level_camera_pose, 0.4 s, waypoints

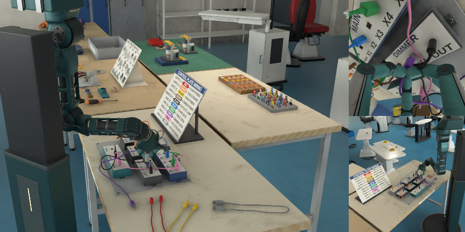R -116 835 1583, -7 92 40, -85 15 -50, 0, tips 0 -10 137, 7 4 136, -7 4 138. Base. Camera 1744, 0 37 93, 100 0 0
R471709646493592540415515450000t500500500i500500500m500500500 B500500500

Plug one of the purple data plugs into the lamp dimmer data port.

R471710646493592538415514450000t500510493i491495493m513493489
